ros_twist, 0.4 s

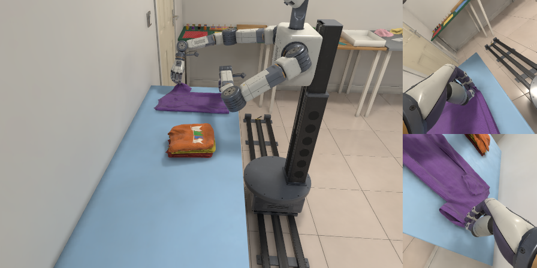R 686 -212 62, 10 -8 -99, 6 100 -7, 0, tips 15 43 123, 21 57 126, 4 53 124, -13 50 122, -27 52 109. L 374 -121 32, -1 -6 -100, 3 100 -6, 1, tips 15 -42 121, 20 -57 124, 4 -59 124, -12 -55 122, -28 -57 109. Base. Camera 428 1546 816, 5 -83 -55, -100 -7 1

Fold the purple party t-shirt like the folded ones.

right_twist: {linear: {x: 0.001, y: 0.044, z: 0.041}, angular: {x: -0.09, y: -0.04, z: 0.00}}
right_gripper: {position: 0.000}
right_thumb: {thumb_x: 0.000, thumb_y: 0.000, thumb_z: 0.000}
right_index: {index_x: 0.000, index_y: 0.000, index_z: 0.000}
right_middle: {middle_x: 0.000, middle_y: 0.000, middle_z: 0.000}
right_ring: {ring_x: 0.000, ring_y: 0.000, ring_z: 0.000}
right_little: {little_x: 0.000, little_y: 0.000, little_z: 0.000}
left_twist: {linear: {x: 0.002, y: 0.018, z: 0.017}, angular: {x: -0.08, y: -0.01, z: 0.00}}
left_gripper: {position: 0.000}
left_thumb: {thumb_x: 0.000, thumb_y: 0.000, thumb_z: 0.000}
left_index: {index_x: 0.000, index_y: 0.000, index_z: 0.000}
left_middle: {middle_x: 0.000, middle_y: 0.000, middle_z: 0.000}
left_ring: {ring_x: 0.000, ring_y: 0.000, ring_z: 0.000}
left_little: {little_x: 0.000, little_y: 0.000, little_z: 0.000}
cmd_vel: {linear: {x: 0.000, y: 0.000}, angular: {z: 0.000}}
